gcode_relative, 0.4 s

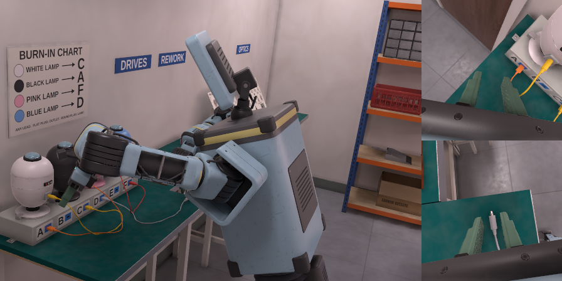R 383 -305 44, 3 -50 -87, -100 -7 1, 29. L 525 306 194, 42 23 -88, 50 -87 1, 34. Base. Camera -322 1352 807, 34 -90 -28, -92 -38 10

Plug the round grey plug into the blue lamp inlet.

T1 G91 G1 X-0.1 Y0.0 Z-8.6 A0.0 B-0.1 C-1.2 S28.8
T2 G91 G1 X-29.6 Y34.0 Z-5.4 A-0.5 B1.1 C16.2 S33.7
